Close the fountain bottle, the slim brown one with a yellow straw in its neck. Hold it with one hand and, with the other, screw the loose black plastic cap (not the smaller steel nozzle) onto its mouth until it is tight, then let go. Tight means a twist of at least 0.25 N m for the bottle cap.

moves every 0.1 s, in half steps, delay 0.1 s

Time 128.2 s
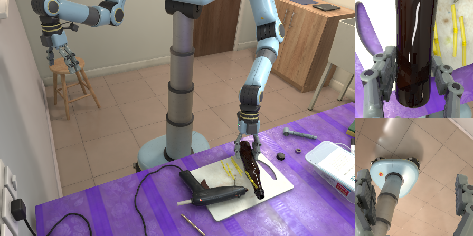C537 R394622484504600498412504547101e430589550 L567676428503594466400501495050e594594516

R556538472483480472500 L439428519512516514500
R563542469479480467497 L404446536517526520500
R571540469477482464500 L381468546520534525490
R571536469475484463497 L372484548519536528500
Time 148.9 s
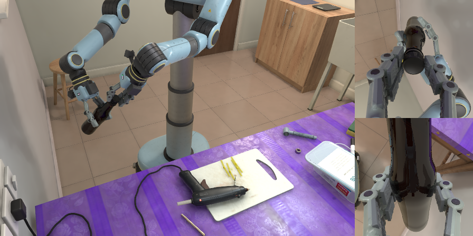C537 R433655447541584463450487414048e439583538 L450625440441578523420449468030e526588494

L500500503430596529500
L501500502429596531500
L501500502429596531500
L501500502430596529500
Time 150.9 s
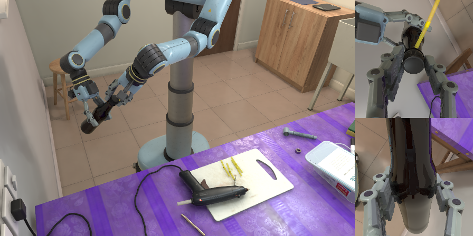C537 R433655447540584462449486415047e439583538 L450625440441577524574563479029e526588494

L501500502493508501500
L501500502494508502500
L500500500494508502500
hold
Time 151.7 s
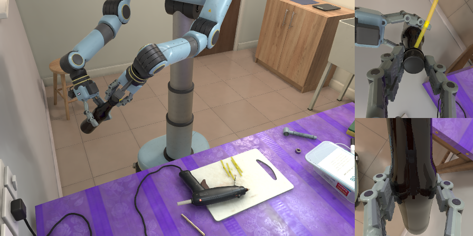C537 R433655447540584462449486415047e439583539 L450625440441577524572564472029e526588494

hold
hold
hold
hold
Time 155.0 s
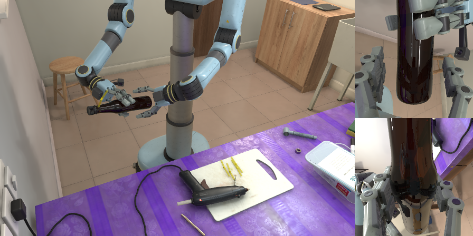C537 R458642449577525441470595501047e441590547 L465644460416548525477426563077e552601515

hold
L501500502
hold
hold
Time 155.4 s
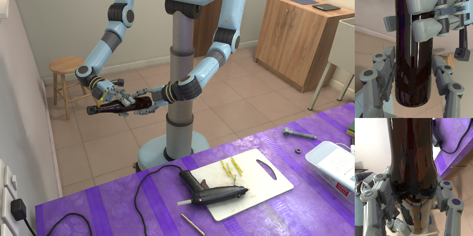C537 R458642449577525441470595501047e441590548 L465644461416548525477426563051e551601515

L500500500500500500493
hold
hold
hold
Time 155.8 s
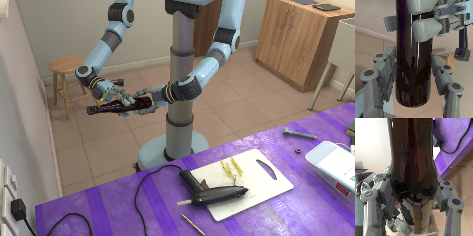C537 R458642449577525441469595501047e441590548 L465644461416548525477426563050e551601515

hold
hold
hold
R500498503
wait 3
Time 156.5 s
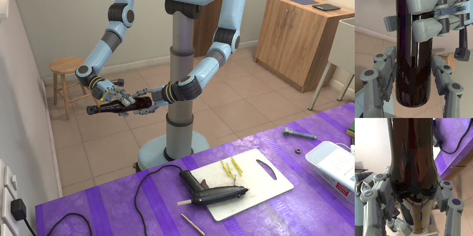C537 R458642449577525441469595501047e442590548 L465644461416548526477426563049e551601515

R501498502502500499535
hold
hold
R498498501
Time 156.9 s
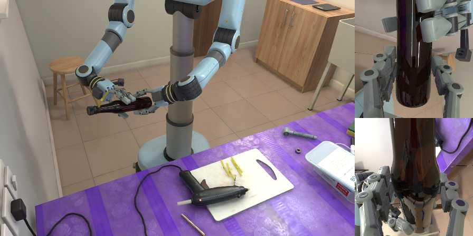C537 R458642449577525441470595502069e442590548 L465644460416548525477426563049e551601515

hold
hold
R492498507
R480494517
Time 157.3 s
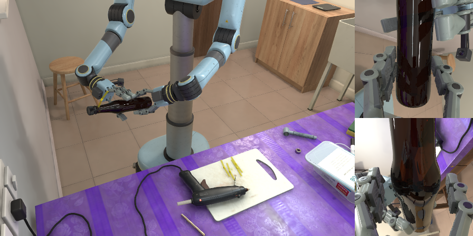C537 R458642449577525441470595502084e442590548 L465644460416548525477426563049e551601515

R461486531
R443480547
R431476555 L510504499500498497500
R430478559 L526512493501494492500
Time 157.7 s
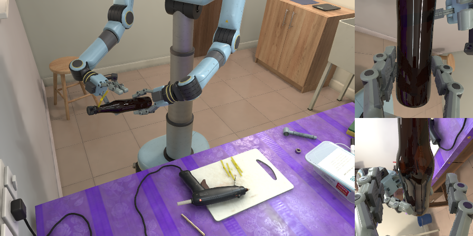C537 R449639456576526441470595502084e440593554 L465644460416548525477426563049e551601515

R440480550 L549524486503490482500
R455484537 L571534478504486475500
R473490521 L594540471505482469500
R487494509 L613544468505478463500
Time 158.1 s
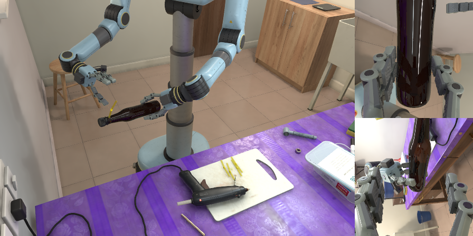C537 R438635465576526441470595502084e434596563 L475649457421558521462428559049e556602515

L623540464503476460500
L627536466503472460500
L628530464500470460500
L631524465500470460500
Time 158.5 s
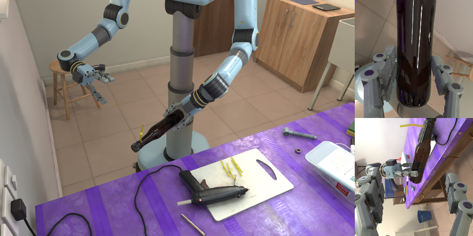C537 R437635466577525441470595502084e433596564 L500657451437577510435441547049e571601515

L631516462495470461500
L634510462493468461500
L633502460490466461500
R501500502 L632492459488466462500
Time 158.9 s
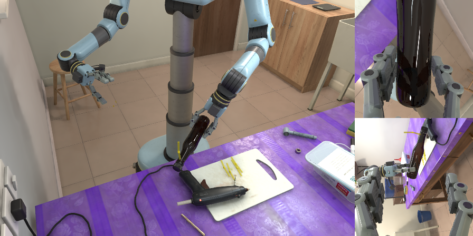C537 R437635466577525441470595502084e433596564 L526660444459591496413462532049e586597516

L630482457482466465500
L631476455479464467500
L628474452475464469500
L625474446468464470500
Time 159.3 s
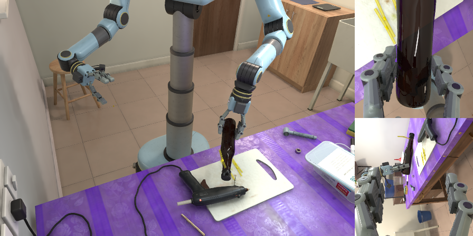C537 R437635466577525441470595502084e433596564 L553657435484596478402486512049e601590515

L601506454470470475500
L561560473480482486500
L525602492491492492500
L503608503
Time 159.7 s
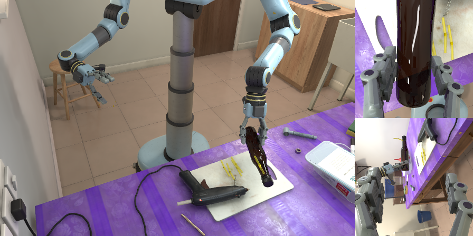C537 R437635466577525441470595502084e433596564 L570662428502593462400501495049e607587516

L495588507
L495564507500502500500
L495544507
L495528504
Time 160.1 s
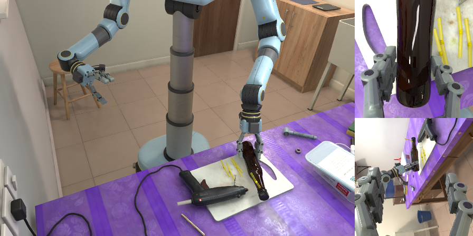C537 R437635466577525441470595502084e433596564 L570679428503592461400502495049e596594518

L498518504
L500508503
L500508503501500502521
hold
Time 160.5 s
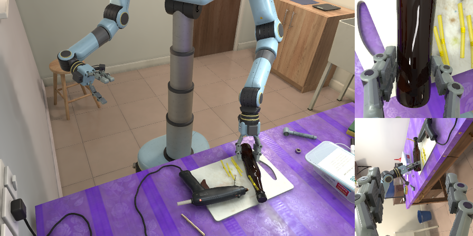C537 R437635466577525441470595502084e433596564 L569681428504592461400502496049e594595518

hold
hold
hold
hold
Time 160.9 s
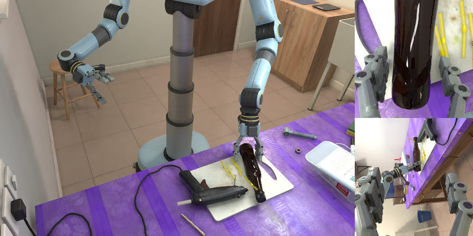C537 R437635466577525441470595502084e433596564 L569682429503592461400501496070e594595518

L500492503
L499480508
L499464514
L500452521
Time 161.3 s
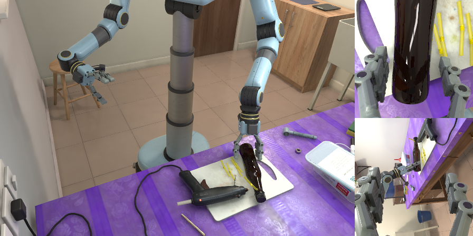C537 R437635466577525441470595502084e433596564 L569679430503592461400501496070e595594519

L498436525
L499422533
L498418534
L498426531
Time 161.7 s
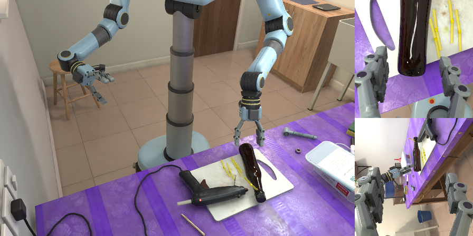C537 R437635466577525441470595502084e433596564 L569666435503592461400502496070e604590523

L497440524
L499456517
L501474510
L500490506
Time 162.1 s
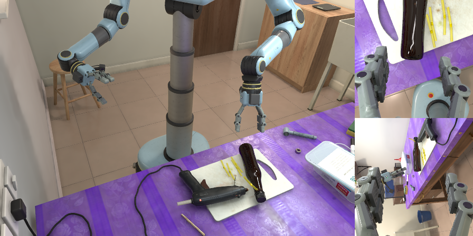C537 R437635466577525441470595502084e433596564 L568655440503592461400502496070e613583524

L500496500
hold
hold
hold
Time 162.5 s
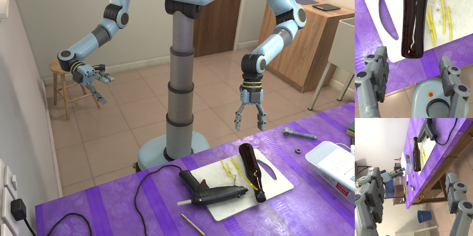C537 R437635466577525441470595502084e433596564 L568654440503592461400501496070e614582524

hold
hold
hold
hold
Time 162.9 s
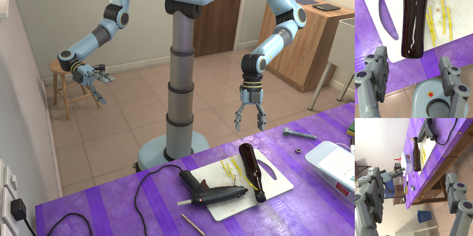C537 R437635466577525441470595502084e433596564 L568654440503592461400501496070e614582524

hold
hold
hold
hold
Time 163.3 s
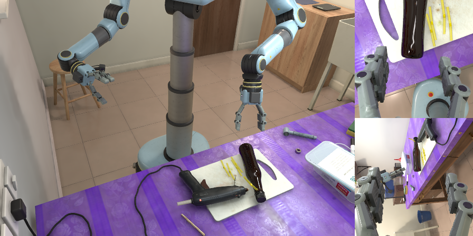C537 R437635466577525441470595502084e433596564 L568654440503592461400501496070e614582524

done
